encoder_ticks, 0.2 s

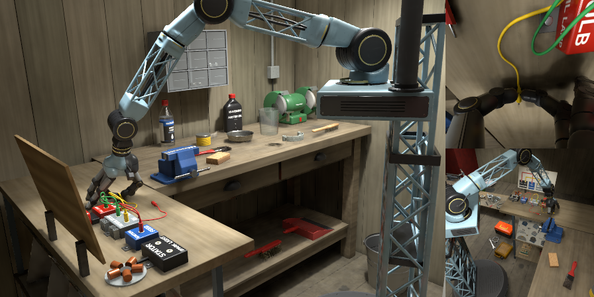R joints -27 67 -2 77 -25 28 -2, 834 300 13, 25 -13 -96, 64 77 6, 4, tips 0 -16 158, 30 111 168, 0 12 160, -30 97 175. Torso joints 715. Base. Camera 32 1384 510, 34 -91 -25, -94 -34 -4
1741,2814,2022,2925,1766,2366,2024,4,0,-16,158,30,111,168,0,12,160,-30,97,175,715,0,0,2048

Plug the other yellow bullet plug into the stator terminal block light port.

1726,2796,2013,2936,1791,2397,2067,0,0,0,149,30,106,172,0,-14,142,-30,93,177,716,0,0,2048
